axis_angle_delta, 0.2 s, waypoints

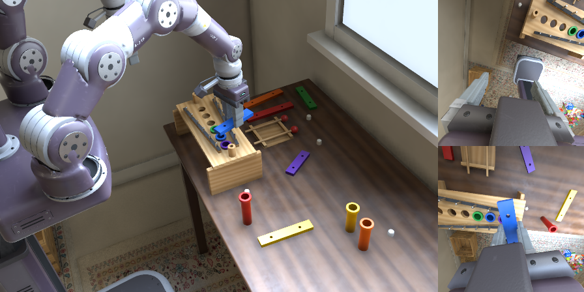R 507 -19 943, 1 -1 -100, 19 -98 1, 27. L 343 313 1064, 0 0 -100, 0 -100 0, 94. Base. Camera 36 -942 1743, 31 69 -65, 87 -48 -10

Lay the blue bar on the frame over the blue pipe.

right position: -0.9 3.8 -0.9; rotation: 0.06 0.01 -1.00 8.8; gripper: 0.0
left position: 0.0 0.0 0.0; rotation: 0.49 0.87 -0.10 0.1
